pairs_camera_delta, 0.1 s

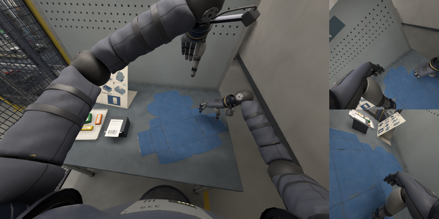R 266 32 708, 2 64 77, -79 -46 41, 89, tips 15 -4 125, 21 99 126, 4 101 125, -13 100 122, -28 101 104. L 107 -166 437, 0 63 78, -17 77 -62, 89, tips 15 4 125, 21 -99 126, 4 -101 125, -13 -100 122, -28 -101 104. Base. Head 4 51. Camera 679, 0 -63 -78

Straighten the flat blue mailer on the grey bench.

R: position x=+0 y=+4 z=+5 rotation rx=+0.1 ry=+0.0 rz=+0.0 grip=-9 thumb thumb_x=+0 thumb_y=+1 thumb_z=+0 index index_x=+0 index_y=-1 index_z=+0 middle middle_x=+0 middle_y=-2 middle_z=+0 ring ring_x=+0 ring_y=-2 ring_z=+0 little little_x=+0 little_y=+1 little_z=-1 | L: position x=-21 y=+44 z=+37 rotation rx=-0.5 ry=+2.5 rz=+3.1 grip=-9 thumb thumb_x=+0 thumb_y=-1 thumb_z=+0 index index_x=+0 index_y=+1 index_z=+0 middle middle_x=+0 middle_y=+2 middle_z=+0 ring ring_x=+0 ring_y=+2 ring_z=+0 little little_x=+0 little_y=-1 little_z=-1 | base forward=+0 left=+0 turn_left=+0.0
